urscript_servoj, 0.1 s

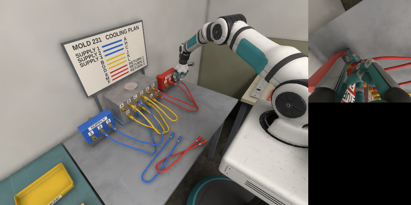R joints 31 68 55 9 50 -139, 706 -360 83, 17 3 -98, -22 98 -1, 17, tips 0 -11 147, -15 4 119, 7 17 150, -12 16 150, 21 7 91. Torso joints 774. Base. Camera 140 459 678, 57 -53 -63, -73 -68 -9
servoj([0.5494, 1.1862, 0.9521, 0.1543, 0.8750, -2.4343])
rq_move(228)
set_thumb([0.000, -0.011, 0.147])
set_index([-0.015, 0.004, 0.119])
set_middle([0.007, 0.017, 0.150])
set_ring([-0.012, 0.016, 0.150])
set_little([0.021, 0.007, 0.091])
set_torso([0.774])
set_base([0.000, 0.000, 0.0000])

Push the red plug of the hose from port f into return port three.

servoj([0.5513, 1.1828, 0.9592, 0.1549, 0.8770, -2.4372])
rq_move(200)
set_thumb([0.000, -0.025, 0.149])
set_index([-0.016, 0.005, 0.116])
set_middle([0.013, 0.022, 0.150])
set_ring([-0.015, 0.023, 0.150])
set_little([0.020, 0.006, 0.094])
set_base([0.000, 0.000, -0.0003])
